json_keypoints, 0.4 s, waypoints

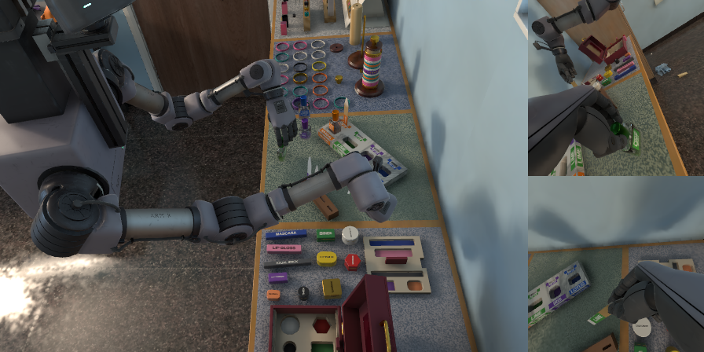R 675 -31 140, -22 72 -66, 78 -28 -56, 0, tips 15 42 124, 21 53 125, 5 53 125, -12 42 56, -28 39 52. L 474 281 92, 2 -8 -100, -17 98 -8, 19, tips 15 -29 124, 22 -63 125, 5 -63 126, -12 -57 122, -30 -59 110. Base. Camera 409 -695 1083, 0 64 -77, 99 -12 -11
{"right": {"points": [701.3, -117.1, 220.0, 667.5, -28.4, 145.8, 683.2, -34.0, 134.7], "thumb": [14.9, 42.0, 124.2], "index": [20.9, 52.9, 125.3], "middle": [5.0, 53.5, 124.9], "ring": [-11.7, 42.0, 56.3], "little": [-27.5, 39.3, 51.5]}, "left": {"points": [471.2, 290.2, 211.8, 470.8, 300.4, 90.6, 477.4, 261.9, 93.7], "thumb": [15.1, -29.1, 124.3], "index": [21.9, -63.1, 125.4], "middle": [5.0, -63.4, 125.6], "ring": [-11.7, -57.2, 121.9], "little": [-30.5, -58.6, 109.8]}, "base": [0.0, 0.0, 0.000]}

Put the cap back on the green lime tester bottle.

{"right": {"points": [701.2, -117.1, 220.0, 667.3, -28.5, 145.8, 683.2, -34.1, 134.6], "thumb": [16.9, 55.9, 118.8], "index": [19.9, 44.3, 121.8], "middle": [5.0, 47.9, 122.6], "ring": [-11.5, 41.3, 56.8], "little": [-27.3, 39.3, 51.4]}, "left": {"points": [471.2, 291.0, 230.9, 469.6, 308.3, 109.2, 478.6, 255.7, 113.4], "thumb": [15.0, -22.1, 124.3], "index": [23.1, -70.2, 125.4], "middle": [5.0, -70.5, 125.6], "ring": [-12.9, -70.7, 121.9], "little": [-33.6, -71.9, 109.8]}, "base": [-0.2, 0.0, 0.000]}
